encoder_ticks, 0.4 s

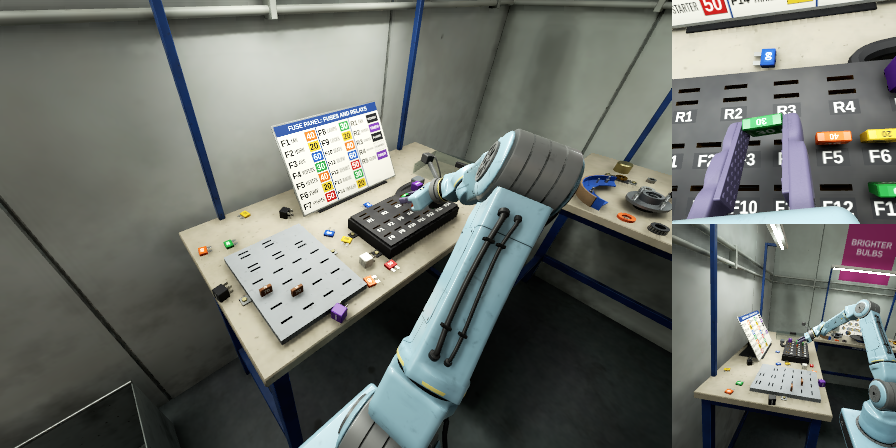R joints 81 37 21 94 47 53 50, 437 -487 97, 83 6 -55, 10 -99 5, 28. Torso joints 424. Base. Head -38 38. Camera 8 131 561, 61 -49 -62, -62 -78 0
2965,2473,2291,3114,2582,2656,2613,28,424,0,0,2048,1611,2485

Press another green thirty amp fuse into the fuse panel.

2993,2482,2306,3141,2678,2628,2590,0,424,0,0,2048,1612,2485
